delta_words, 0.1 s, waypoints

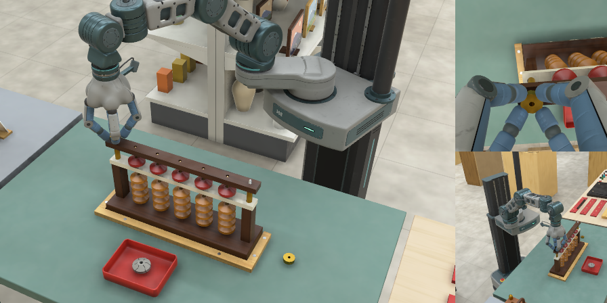R -257 818 1091, 0 100 0, 26 0 -97, 22, tips 0 -20 156, 21 0 157, 0 21 155, -19 0 157. Base. Camera 1044, 1 62 78, 100 -1 0

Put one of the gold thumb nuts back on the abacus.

R right 0 cw 52 close 15t500504498i488498494m500495497r512498494 B501500500
